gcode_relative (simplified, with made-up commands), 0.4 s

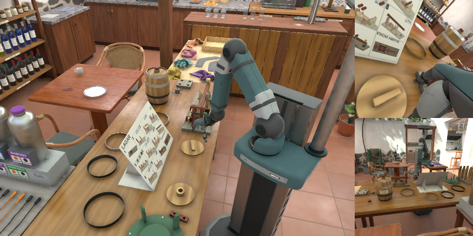R -12 -407 104, 0 0 -100, -21 -98 0, 96, tips 15 -12 123, 21 103 125, 4 106 125. Base. Camera 935 308 1049, -60 -56 -57, -69 73 0

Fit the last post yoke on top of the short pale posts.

M100 (base) -63.0 -7.6 14.2
